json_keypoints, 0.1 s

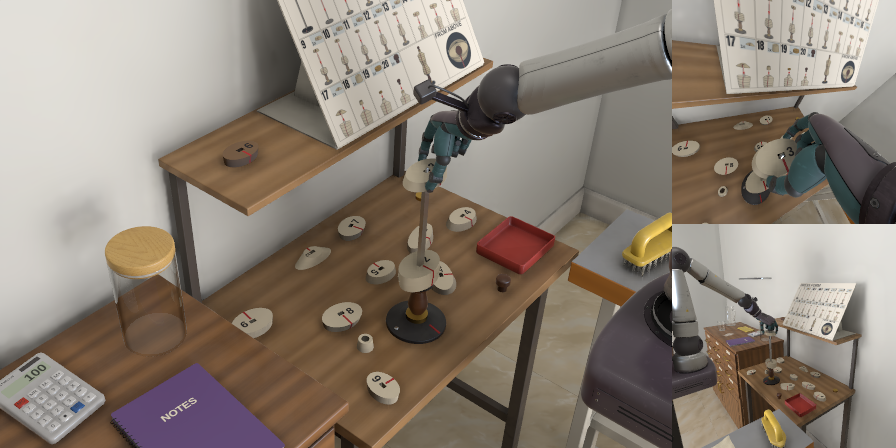R 506 40 332, 21 22 -95, 73 -68 0, 41, tips 15 9 124, 15 85 125, 7 45 63, -10 42 56, -22 42 51. Base. Camera -146 976 1070, 54 -59 -60, -74 -67 0
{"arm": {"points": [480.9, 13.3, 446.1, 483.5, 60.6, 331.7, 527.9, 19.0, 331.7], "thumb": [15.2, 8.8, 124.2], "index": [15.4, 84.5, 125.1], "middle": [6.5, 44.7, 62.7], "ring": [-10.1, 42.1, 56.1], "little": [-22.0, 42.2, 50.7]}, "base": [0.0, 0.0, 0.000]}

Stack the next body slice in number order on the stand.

{"arm": {"points": [480.5, 12.7, 415.1, 488.9, 54.7, 300.7, 521.9, 23.7, 300.7], "thumb": [16.0, 20.3, 123.8], "index": [16.0, 73.3, 124.8], "middle": [6.5, 44.7, 62.6], "ring": [-10.5, 41.6, 56.7], "little": [-21.5, 41.8, 50.9]}, "base": [-0.1, 0.1, 0.000]}
